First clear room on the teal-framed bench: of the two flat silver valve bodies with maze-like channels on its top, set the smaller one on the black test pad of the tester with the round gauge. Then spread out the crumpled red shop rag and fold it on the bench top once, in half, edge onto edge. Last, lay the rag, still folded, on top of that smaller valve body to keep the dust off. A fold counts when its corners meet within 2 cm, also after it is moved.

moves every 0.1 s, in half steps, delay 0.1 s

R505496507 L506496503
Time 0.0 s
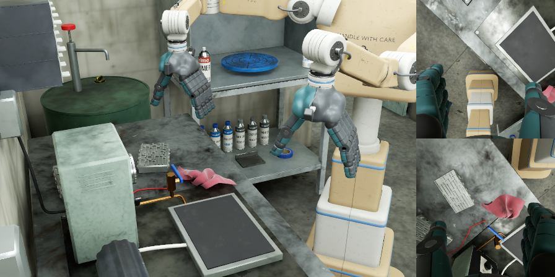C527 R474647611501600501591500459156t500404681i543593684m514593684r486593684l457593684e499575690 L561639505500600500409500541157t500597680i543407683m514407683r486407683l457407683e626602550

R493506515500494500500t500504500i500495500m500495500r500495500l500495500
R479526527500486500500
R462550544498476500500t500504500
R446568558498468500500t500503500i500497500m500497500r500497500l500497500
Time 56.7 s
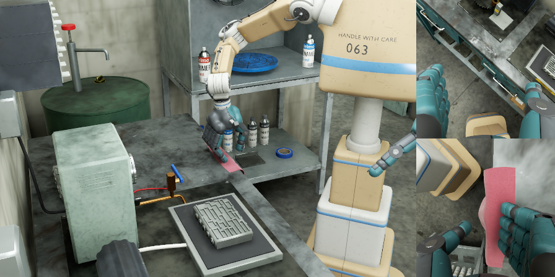C527 R515705641513599506408514465055t500458680i543539683m514539683r486539683l457539683e524617715 L618651486459582460414479546157t500597680i543407683m514407683r486407683l457407683e683652561

R502502502
R484502497r500501501
R461502491l500501501
R445502487r500501501
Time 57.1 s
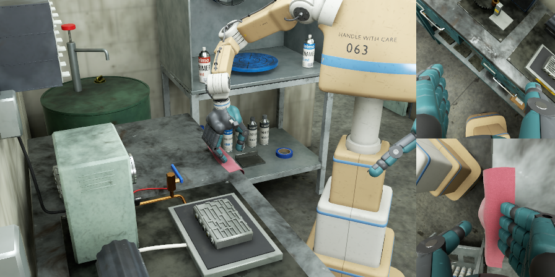C527 R513705641514599506408515465055t500458680i543539683m514539683r486539683l457539683e522617713 L619651486459582460414479546157t500597680i543407683m514407683r486407683l457407683e683652561

R442502484
R444502484r500502501
R443502486
R443500486r500503501l500503501
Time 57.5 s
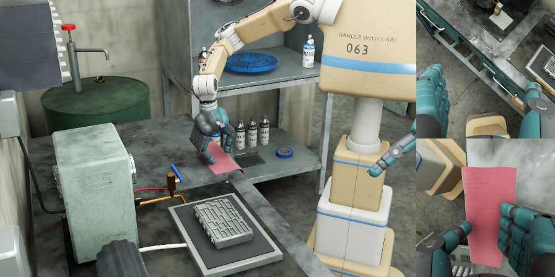C527 R502705638514599506408515465054t500458680i543538683m514538683r486538683l457538683e519617709 L618651486459582460414479546157t500597680i543407683m514407683r486407683l457407683e683652561

R443500486i500502500
R441502488i500503500
R434502493r500504501l500503501
R430502494l500504501
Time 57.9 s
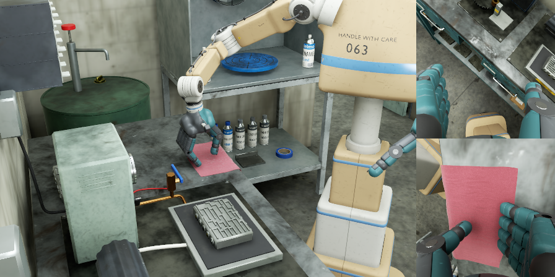C527 R489705635514599506408516465054t500458680i543538683m514538683r486538683l457538683e516619702 L618651486459582460414479546157t500597680i543407683m514407683r486407683l457407683e683652561

R430500494
R430502494
R430502494
R430502494
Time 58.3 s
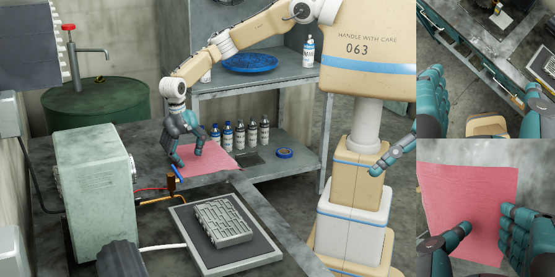C527 R474705633514599506408516465055t500458680i543539683m514539683r486539683l457539683e512620694 L618651486459582460414479546157t500597680i543407683m514407683r486407683l457407683e684652561

R430502494
R432502495
R434502495
R458502497i500501500
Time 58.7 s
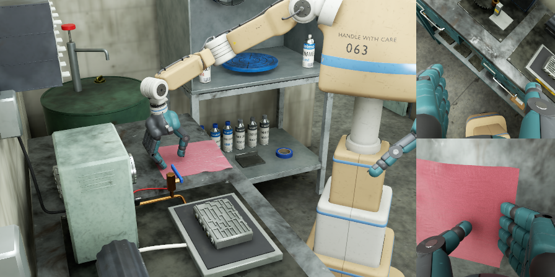C527 R458705631514599506408516465055t500458680i543539683m514539683r486539683l457539683e508622682 L618651486459582460414479546157t500597680i543407683m514407683r486407683l457407683e684652561

R486502500
Ri500501500
Ri500501500
R504494503t500502500i500498500m500498500r500501501l500501501
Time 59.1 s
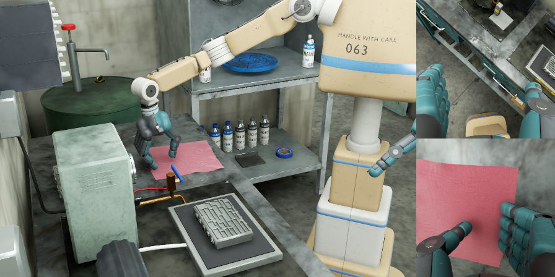C527 R452705631514599506408515465055t500458680i543539683m514539683r486539683l457539683e507622677 L619651486459582460414479546157t500597680i543407683m514407683r486407683l457407683e684652561

R506480503i500499500m500499500r500500501l500499500
R510462504t500510498i500495499m500495499r500496499l500496499
R528458513497502506500t500503500i500496500m500496500r500496500l500496500
R553468523496506512500t500508498i500496499m500496499r500496499l500496499
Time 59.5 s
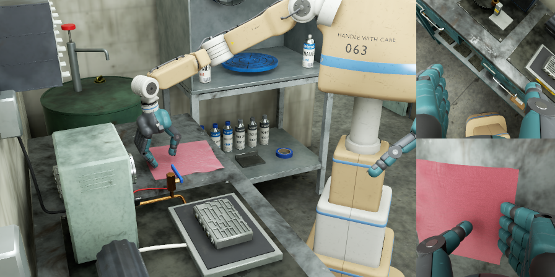C527 R453702631514599506408515465052t500460680i543539684m514539684r486539684l457539684e506620679 L618651486459582460414479546157t500597680i543407683m514407683r486407683l457407683e684652561

R570482532493510515500t500499500i500499500m500499500r500499500l500499500
R574490531493510515500i500499500m500499500r500499500l500499500
R563500525494508511500
R548510516495506507500t500498501
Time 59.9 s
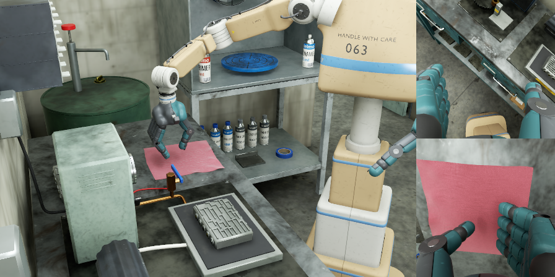C527 R467698637502600502405503470046t500463680i543535683m514535683r486535683l457535683e510606703 L619651487459582460414479546157t500597680i543407683m514407683r486407683l457407683e684652560

R529520509497504504500
R515526505
R508528503
R504524503
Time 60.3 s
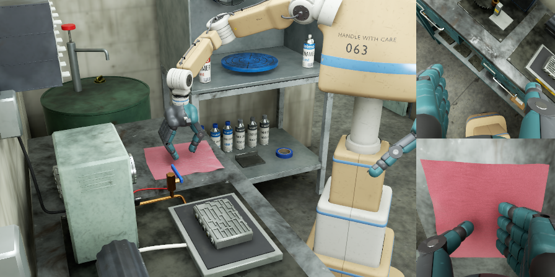C527 R472703638499600500404499473047t500462680i543535683m514535683r486535683l457535683e512608705 L618651486459582460414479546157t500597680i543407683m514407683r486407683l457407683e684652560

R504514503
R504504503
hold
hold
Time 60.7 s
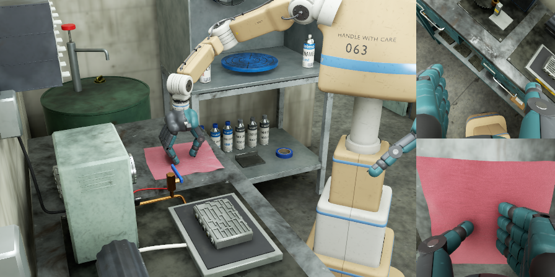C527 R472707639500600500404500472047t500462680i543535683m514535683r486535683l457535683e514613705 L618651486459582460414479546157t500597680i543407683m514407683r486407683l457407683e684652560

hold
hold
R502500500t500502500i500499500m500499500r500499500l500499500
hold
Rt500509498i500497500m500497500r500497500l500497500
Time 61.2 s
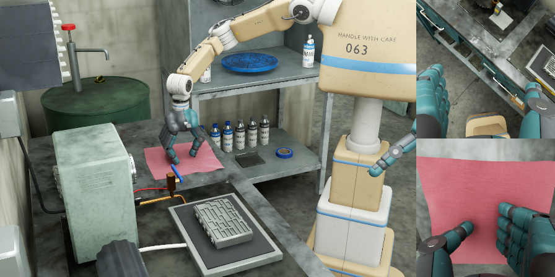C527 R472707638500600500404500472046t500462680i543535683m514535683r486535683l457535683e514613705 L619651486459582460414479546157t500597680i543407683m514407683r486407683l457407683e684652561

R502500502t500502500
R502502502t500508499i500497500m500497500r500497500l500497500
Rt500511497i500495499m500495499r500495499l500495499
Rt500512497
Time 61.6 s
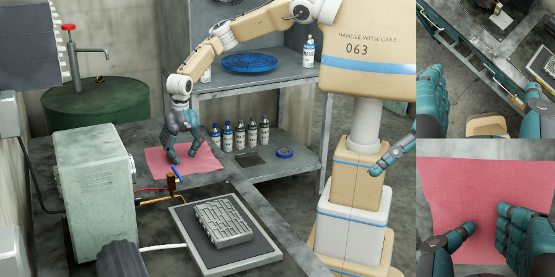C527 R472707638500600500404500472039t500467679i543532683m514532683r486532683l457532683e514613704 L619651486459582460414479546157t500597680i543407683m514407683r486407683l457407683e684652561

Rt500517495i500492498m500492498r500492498l500492498
R504500503t500513497
R504500503t500492503i500502501m500502501r500502501l500502501
R504500503t500490504i500503502m500503502r500503502l500503502
